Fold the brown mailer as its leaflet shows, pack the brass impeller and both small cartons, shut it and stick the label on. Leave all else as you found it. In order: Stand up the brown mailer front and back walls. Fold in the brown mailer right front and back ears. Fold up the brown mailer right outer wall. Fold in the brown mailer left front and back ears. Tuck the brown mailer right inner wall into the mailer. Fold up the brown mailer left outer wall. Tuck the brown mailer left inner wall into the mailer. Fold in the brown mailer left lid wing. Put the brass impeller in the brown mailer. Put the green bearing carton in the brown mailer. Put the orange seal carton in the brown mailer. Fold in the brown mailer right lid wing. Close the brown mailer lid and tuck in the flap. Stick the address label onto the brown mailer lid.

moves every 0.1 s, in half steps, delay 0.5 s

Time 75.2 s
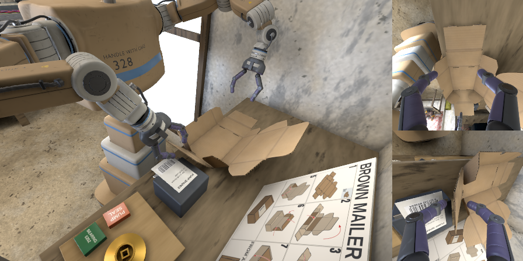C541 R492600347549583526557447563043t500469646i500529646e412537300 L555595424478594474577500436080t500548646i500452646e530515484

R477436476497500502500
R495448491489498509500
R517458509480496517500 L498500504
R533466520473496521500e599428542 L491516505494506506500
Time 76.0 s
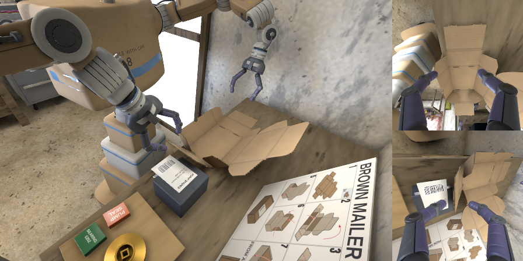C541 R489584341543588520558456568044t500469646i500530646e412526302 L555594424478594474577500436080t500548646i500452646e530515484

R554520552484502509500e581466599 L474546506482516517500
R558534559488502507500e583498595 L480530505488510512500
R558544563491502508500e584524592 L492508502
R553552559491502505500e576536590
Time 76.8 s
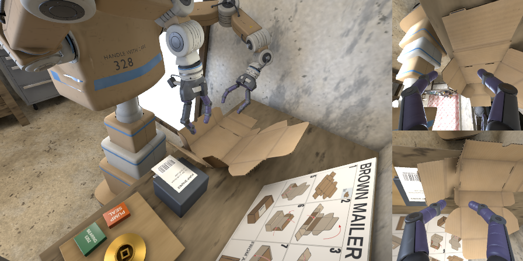C541 R511588360520598490563496578044t500469646i500530646e452505340 L547611426454581464562500422080t500548646i500452646e535530488

R498588501
R496580500
R496566500
R496550500
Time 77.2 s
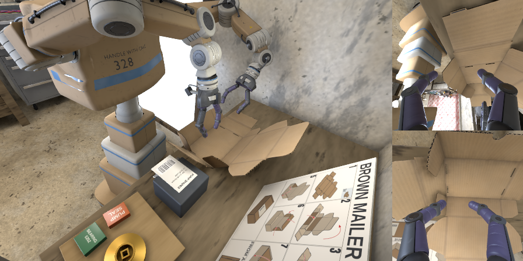C541 R519603369516598485564501577044t500469646i500530646e463516353 L546611426454581463562500422080t500548646i500452646e535530488

R496530500
R496514500
hold
R495512499t500501500i500498500 L499498498
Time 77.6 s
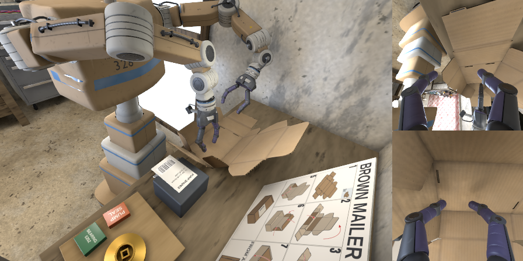C541 R519621369517597485564500577044t500469646i500530646e466528353 L546611426454581464562500422080t500548646i500452646e535530488

Rt500506499i500491499
Rt500511498i500483497 L497500499
Rt500516496i500477494 L495526496
Rt500514497i500482495 L495556491500502500500
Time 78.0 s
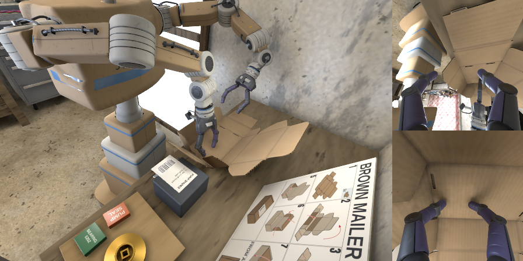C541 R519624369518597485564500577043t500469645i500529645e467530353 L546611426454581464562500422080t500548646i500452646e535530488

Rt500497502i500513503 L489558481
Rt500490504 L483538471
Rt500487504 L486512469
Rt500487504i500513503 L492496479
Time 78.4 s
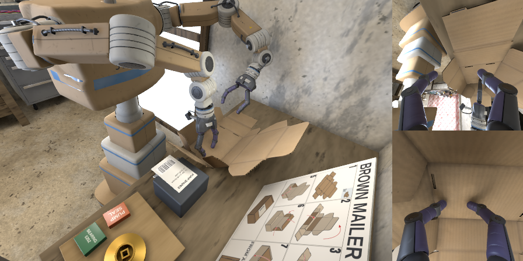C541 R519624368517597484564501577027t500473644i500517643e467530353 L546613425454581464562500422080t500548646i500452646e535532487

Rt500487504i500512503
Rt500487504i500512503
Rt500486503i500512503
R496498498500500500500t500485503i500511503
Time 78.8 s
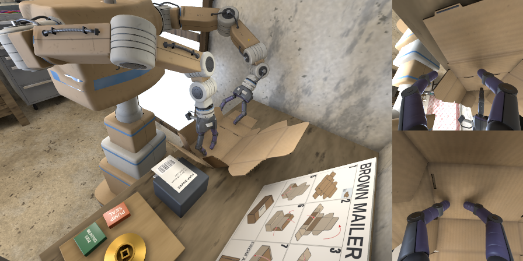C541 R519624369517597485564501577030t500476644i500522644e467530354 L544623420453581464561501421080t500548646i500452646e535538481

Rt500485503i500511503
Rt500492501i500509502
Rt500499500
Rt500501499i500507501
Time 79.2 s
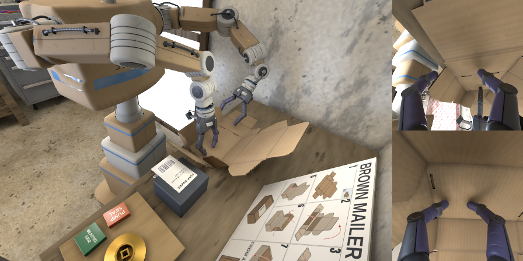C541 R519624369518597485564500577036t500474645i500527645e467530354 L544622419453581464562500421080t500548646i500452646e535538481

R494506501t500503499 L497494490
R491514501503500501500t500504499i500506501 L501486474
R491518501t500505499 L505478460
Rt500506499i500504501 L505472453
R492518502t500506500 L499474447
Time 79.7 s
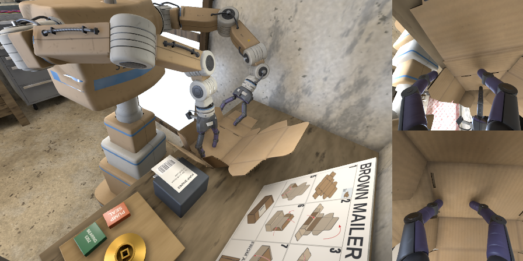C541 R520623369518597485564500577053t500462648i500532647e467530353 L544622419453581464562500421080t500548646i500452646e535538481

Rt500507500i500502502 L488482447i500502500
Rt500508500i500501502 L475488450
Ri500500502 L468492456i500503501
Rt500509499i500499502 L463496461i500503501
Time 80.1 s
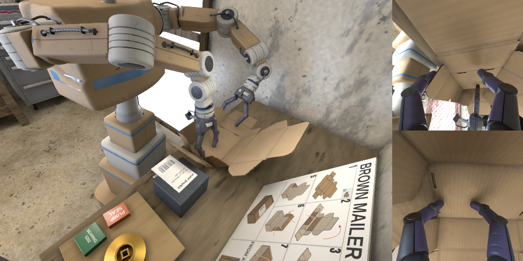C541 R519624368518597485564500577052t500464646i500533646e466530352 L545619413453581464562500421081t500548646i500451646e533538473

Ri500498502 L465498465
Rt500510499i500497502 L487498489i500502500
Ri500497502 L523498531
Ri500496502 L549498560
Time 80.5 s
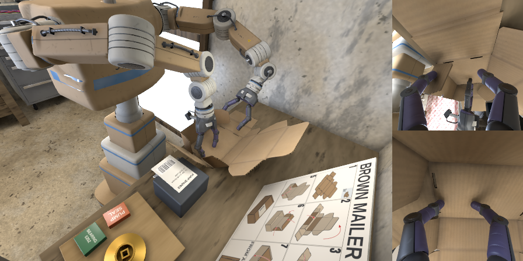C541 R519624368518597485564500577052t500465646i500534646e466530353 L542616401453581464561500421081t500548646i500450646e530538465

L555498563
Ri500495501 L553502550498492501500i500498500
L547506533495478503500
Ri500495501 L541508518492468507500
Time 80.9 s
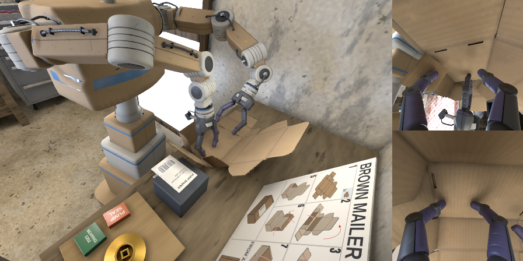C541 R519624368518597486564499577048t500469646i500534647e466530352 L539616398453581464561501421078t500548646i500454647e530538464

Rt500504500 L540510514492466507500
Ri500494501 L541514506494468506500
Rt500503500 L538516494494474506500
L529520483497482502500
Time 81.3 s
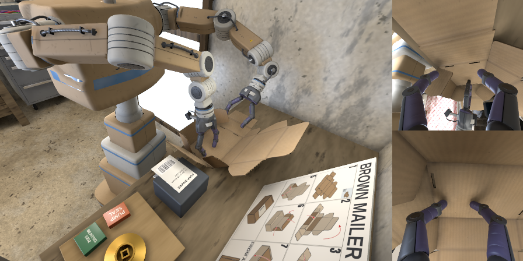C541 R519624369519597486564499577045t500471646i500532647e466530352 L551616410455580461565500424078t500548646i500453647e532540471

Ri500494500 L515520470497492499500
Rt500503499 L494510466499496498500e479532459
Ri500493500 L466496474e500490496
Rt500502500 L449480488500500500500
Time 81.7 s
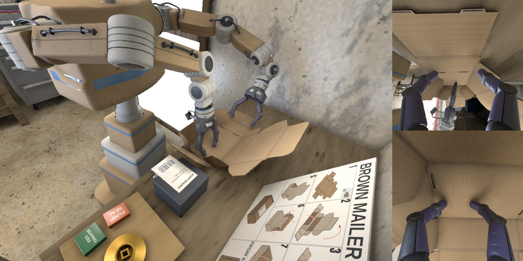C541 R519624369519597486564499577044t500471646i500532647e466530352 L561619411462575446582500442079t500548646i500452647e533548474

L444468500
Ri500493500 L445464497
Ri500493500 L445470488
Ri500493500 L446478476500502500500
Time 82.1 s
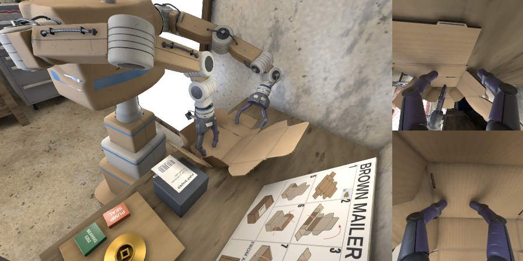C541 R519624369519597486564499577045t500471646i500532647e466530352 L563623405465574443585500448079t500548646i500452647e531552468

Rt500502500 L451488464
Ri500492500 L457494458
L459498457
L476498479
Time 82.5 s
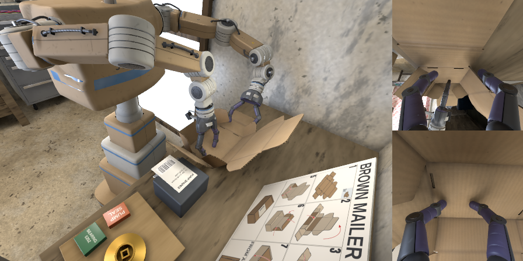C541 R520624369519597486564499577045t500470646i500531647e466530352 L553617404465574443585500448080t500549646i500452647e535547482

L508498514i500499499
L535498544
Ri500491500 L551498563t500500499
L541498550i500499500
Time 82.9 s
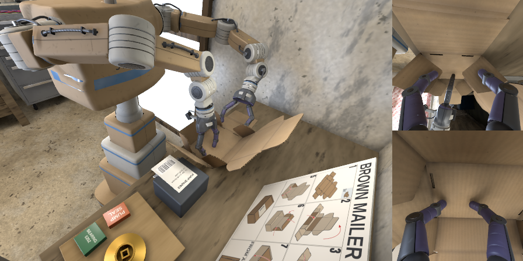C541 R520624369519597486564499577045t500470646i500531647e466530352 L544615397465574443585500448080t500549646i500452647e535548480

L520498526
Lt500501500
hold
Rt500502501
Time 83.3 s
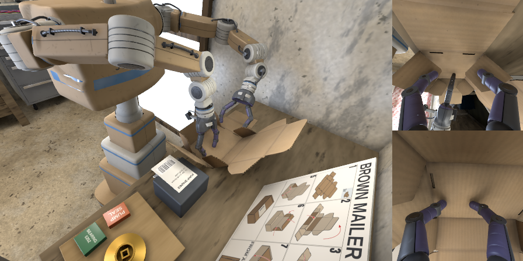C541 R520624369519597486564499577045t500470646i500531647e466530352 L547616401465574443585500447079t500548646i500452646e535547483

Li500501500
Ri500491500
Ri500490499 L496498498
Rt500501500 L495498496
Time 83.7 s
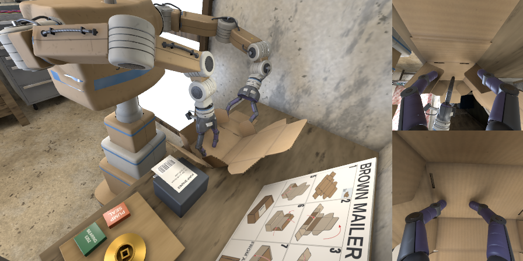C541 R520624369519597486564499577045t500470646i500531647e466530352 L552616407465574443585500447081t500548645i500451646e536546484

hold
hold
hold
L498500504500504500500t500505500i500494500
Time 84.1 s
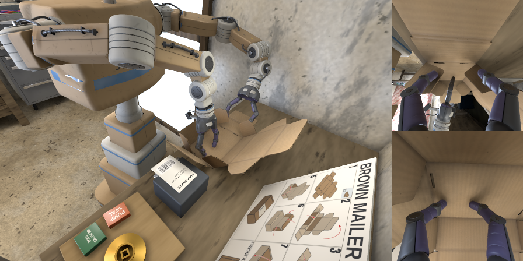C541 R520624369519597486564499577044t500470646i500531647e466530352 L552616406465574443585500447081t500549646i500452646e536546484

L500502507500506500500t500518500i500482500
L501504509500506500500t500526499i500471498
L499504510500508500500t500530493i500464490
L498504508502508499500t500535482i500461482
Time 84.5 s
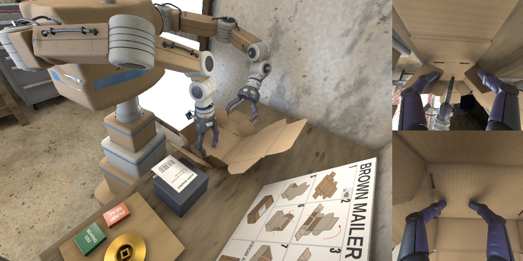C541 R520624369518597486564499577043t500470646i500530646e466530353 L552616406465574443585500447081t500549646i500452646e536546484

L498504508502508499500t500527482
Rt500501501i500492500 L499506510500506500500t500515488i500484489
L499506510500506500500t500506494
L497506511500508500500
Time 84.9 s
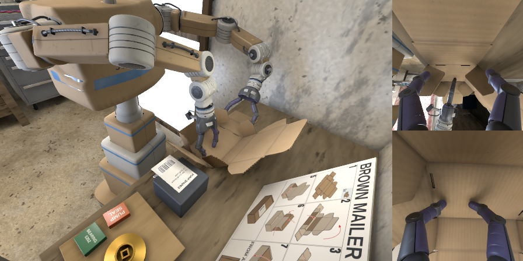C541 R520624369518597486564499577043t500470646i500530646e466530353 L552617408461574445582500443126t500574644i500425645e535546481

L498502508500508500500
Ri500493499 L498500504
hold
hold
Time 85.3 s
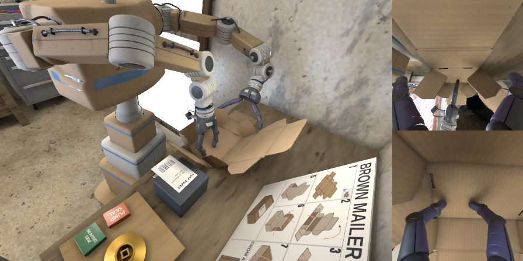C541 R520624369518597486564499577043t500470646i500530647e466530353 L553619410459574447579500439126t500600627i500398629e535546478

Rt500499501 L482512481497500502500
Ri500496500 L468524461493498504500
Ri500497500 L467522459494498506500
Rt500498501 L472518468494500506500
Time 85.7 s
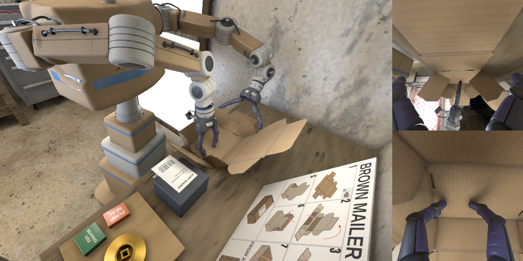C541 R519624369518597485564500577041t500471646i500528646e467530353 L553619411457574449577500436126t500602626i500398628e534546476

Ri500498501 L476514475493500504500
Rt500497501i500499501 L477512476493500504500
L486506487
Rt500497501i500500501
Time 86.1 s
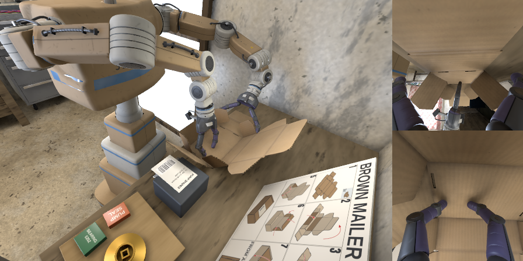C541 R519624369518597485564500577039t500471646i500527646e467530353 L548624405455571446577500436126t500602626i500398628e533551474

Ri500501501
Rt500496501i500502501 L496498500
Lt500494505i500507504
Ri500503502 L495494499t500488510i500513508
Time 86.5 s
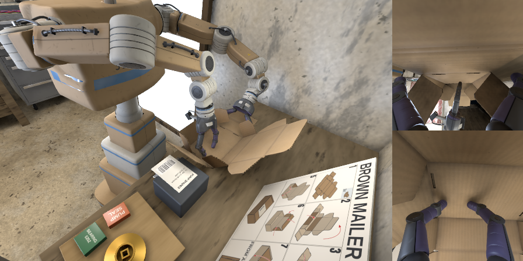C541 R519624369518597485564500577039t500471646i500527646e467530353 L544627400452567443577500436126t500602626i500398628e532555472

Ri500504502 L494490497t500488510i500513509
L495486499t500488509i500512508
Rt500495501i500505502 L496486500t500488508i500511507
Rt500495502 L497486502t500496503i500503501
Ri500506503 L494486501t500492503i500518507
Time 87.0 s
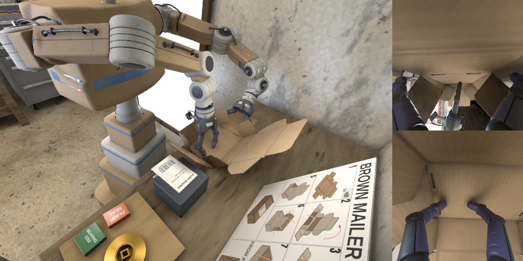C541 R519624369518597485564500577040t500471645i500527646e467530353 L544626400453567443577500436126t500597631i500404632e532555472

Rt500495502i500507503 L494486501498500501500t500482506i500537510
Ri500508503 L494486501t500471509i500552510
Rt500494502 L495488499t500474507
Ri500509503 L496488498t500465509i500554507
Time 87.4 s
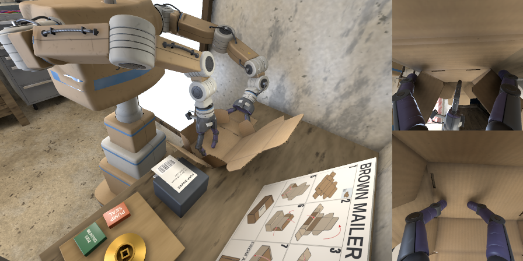C541 R519624369518597485564500577040t500470645i500527646e467530353 L544624400453567443577500436126t500585640i500414639e532553473

Ri500510503 L495488496499498503500t500471508i500546508
Ri500511502 L494488497t500476507i500538508
Rt500494501i500512502 L494490497499500503500t500483506i500530508
Ri500513502 L493492495t500488504i500521506
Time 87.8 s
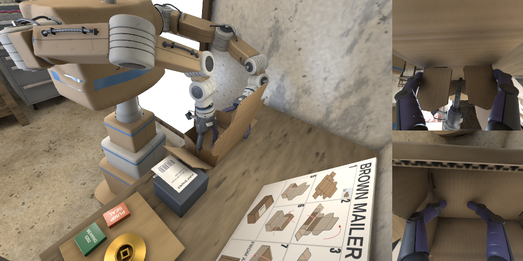C541 R519624369518597485564500577040t500470646i500526646e467530353 L544623401452567443577499436126t500576643i500426644e533553475

Lt500492503i500516505
Ri500514503 Lt500494502i500512504
R491510501t500503501i500502503 Lt500496501i500508503
R491474501t500511501i500492502 Lt500497501i500506502
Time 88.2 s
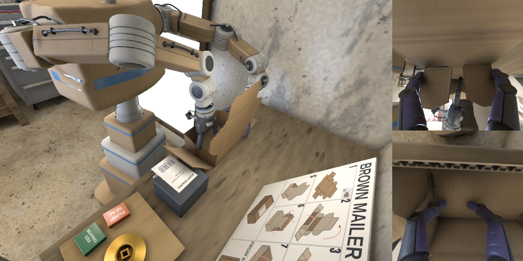C541 R519624369518597485564500577040t500470646i500526646e466530353 L544622401452566442577499436126t500576645i500425645e533552476

R491430501t500512500i500490501 Lt500496502i500508503
R493400500t500513499i500486499
R490396499t500514495i500481493 Lt500494503i500509504
R485398495506500499500t500505499i500495499e472436484 Lt500492503i500512504
R478400490514498496500t500510496i500486494 Lt500494502i500509503
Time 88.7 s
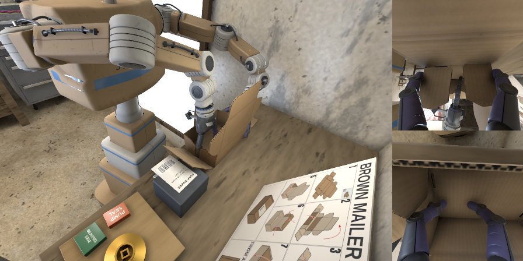C541 R519622369517597486564500577038t500473647i500527648e466529352 L544621400452566442577500436126t500577644i500424645e533552476

R467412480518498494500t500496502i500505503 Lt500491503i500513504
R460426470520498495500t500507498i500490496 Lt500493503i500510504
R451456459520498495500t500495502i500506503 Lt500495502i500507503
R443482445521498497500i500505502 Lt500497501i500505502
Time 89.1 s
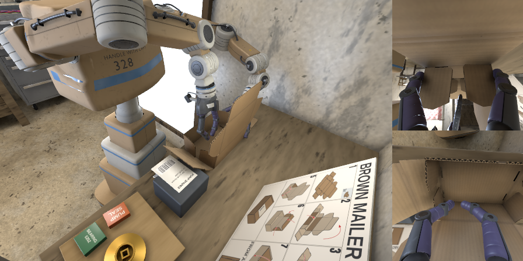C541 R517600368519597488564498577003t500489644i500509644e461515349 L544621401452566442577500436126t500577645i500425646e533552476

R436508433522498499500t500495502 Lt500498501i500504502
R431522425522498499500e413536407 Li500503501
R433528425522498499500e413540423 Lt500499501i500502501
R432528426522498499500e410546432
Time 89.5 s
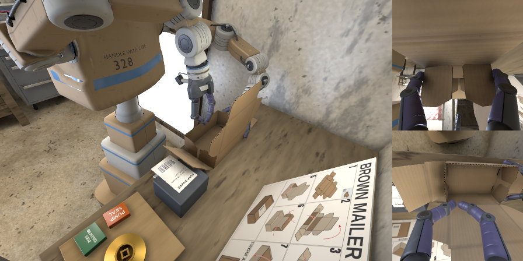C541 R510585362523597502562484577000t500491644i500506644e448507332 L544621400452566442577500436126t500576645i500425646e533552476

R433528428521500497500e408546445 Lt500499500i500502500
R437526432520500498500 Li500502500
R462514459
R486504487503500501500 Lt500496502i500504502
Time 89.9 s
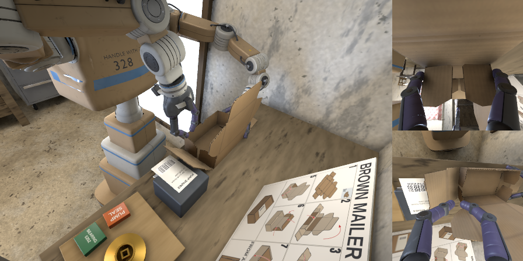C541 R496589347525595518560470574010t500486646i500513646e429515312 L544621400452566442577500436126t500577645i500425646e533552476

Lt500493503i500509504
Lt500489504i500515505
Lt500485505i500522507
Lt500488504i500519506
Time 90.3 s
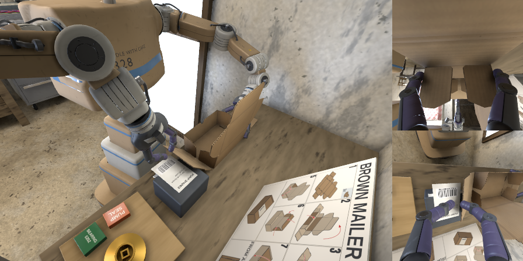C541 R484594333527591531559459569010t500486646i500513646e411523302 L543621400452566442577500436126t500578644i500424645e533552476

Lt500488504i500518505
Lt500491503i500514503
R499508503503498498500 Lt500496502i500506502
R501528502508498493500 Lt500501500i500499500
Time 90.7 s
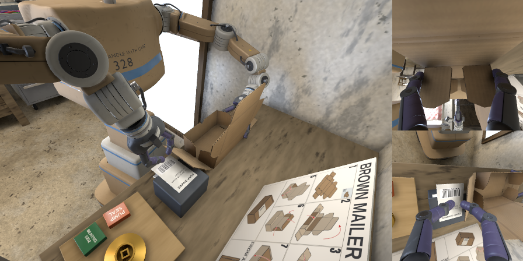C541 R484594333527591531559459569010t500486646i500513646e411523302 L543621400452566442577500436126t500575645i500426646e533552476

R500540500509500492500 L498498504t500502499i500497499
R500540500509500492500 L499498505
R507524512510500489500 L500500507
R519500528510500489500 L501500509
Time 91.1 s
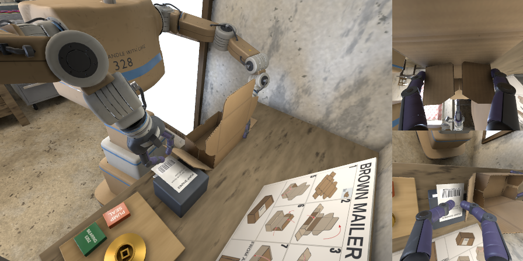C541 R484595333527591532559458569010t500486646i500513646e411524302 L543621400452566442577500436126t500575646i500427647e533552476

R528486537510500489500 L501500509i500503501
R531482542510500489500 L501500509t500498501
R536482546511500491500 Lt500497501i500504502
R539482551509500492500 Li500505502
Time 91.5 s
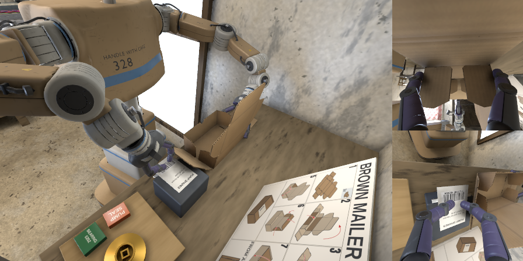C541 R486603335533586540555448565010t500486646i500513646e408531300 L544622401452566442577500436126t500578644i500422645e533552476

R540490553509500492500
R541502555510500489500e537512508 Lt500496502i500506503
R529504538508500490500i500501501 Li500507503
R510500517 Lt500495502
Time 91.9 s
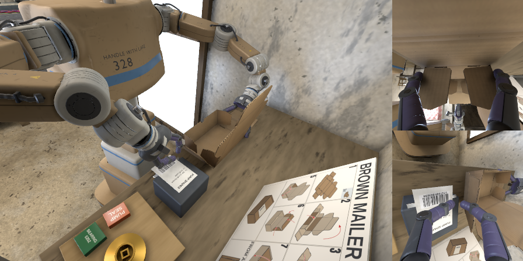C541 R493600343538580546552441562010t500486646i500513646e412532300 L544622402452566442577500436126t500579644i500422645e533553476

R500498504 Li500508503
Lt500495502i500508503
Lt500495502i500509503
hold
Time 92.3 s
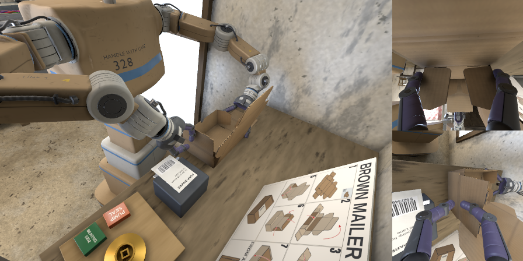C541 R501600353542575551548434557010t500486646i500513646e418534302 L545622402452566442577500436126t500578644i500422645e533552476

Li500509503
L497496506t500495502
Ri500499500
L498496504t500494502i500508503
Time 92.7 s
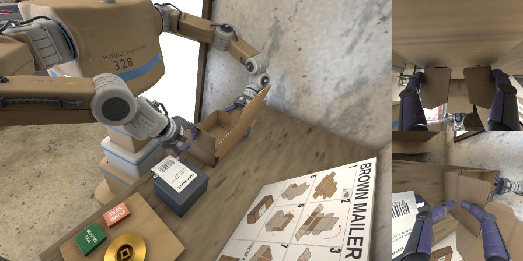C541 R501600353543574552547433557010t500486646i500513647e418535302 L544622402452566442577500436126t500578644i500423645e533552476

Li500508503
hold
hold
hold
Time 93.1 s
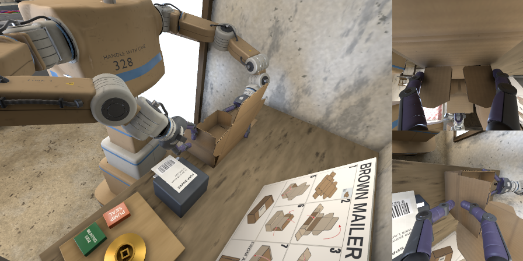C541 R501600353543574552547433557010t500486646i500513647e418535302 L544622402452566442577500436126t500577644i500424645e533552476

R513504518503500498500t500493500i500508500
R525510532506500494500i500510499 Li500509504
R523512531504500495500i500510499
R517512525503500498500i500508499 Lt500496502
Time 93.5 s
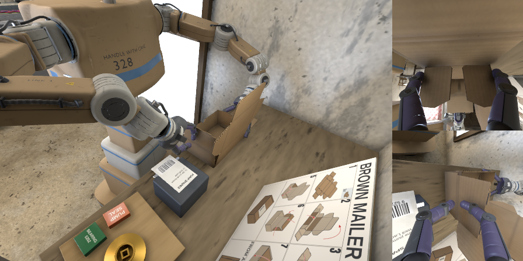C541 R501600353543574552547433557009t500486646i500512647e418535302 L545622402452566442577500436126t500576645i500424645e533552476

R511514519
R508516514i500505501 Lt500495502i500509503
R504516511i500503502
R503518510499500498500
